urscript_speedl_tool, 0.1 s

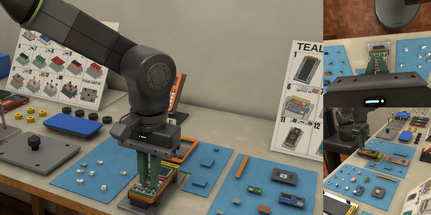R -20 398 557, 0 100 1, -90 0 44, 13. Camera 454, 0 40 92, 100 -1 0

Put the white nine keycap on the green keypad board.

speedl(in_tool([0.000, -0.010, 0.002, 0.00, 0.00, 0.00]), a=5)
rq_move(239)
